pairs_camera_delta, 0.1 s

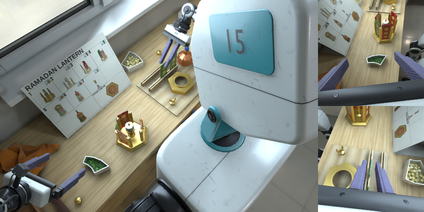R 25 -210 1095, -43 80 41, -75 -57 33, 24. L -314 194 738, 25 -16 96, 93 32 -19, 128. Base. Camera 978, 0 -51 -86

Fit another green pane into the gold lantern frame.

R: position x=+1 y=+11 z=+19 rotation rx=+0.1 ry=+0.0 rz=+0.1 | L: position x=+0 y=+0 z=+0 | base forward=+0 left=+0 turn_left=+0.0
